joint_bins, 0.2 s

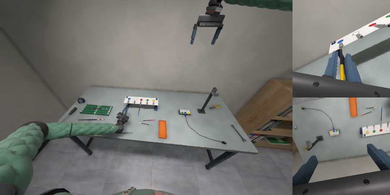R joints 125 47 -108 92 -67 97 -136, 800 -296 742, 0 0 -100, 0 100 0, 110. L joints 50 47 -100 95 -60 -65 -91, 802 243 121, 99 -11 7, -4 -76 -65, 16. Torso joints 915. Camera 149 4 881, 74 3 -67, 4 -100 0

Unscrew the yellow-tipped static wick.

128 128 128 128 128 128 128 255 140 128 113 130 134 129 50 38 128
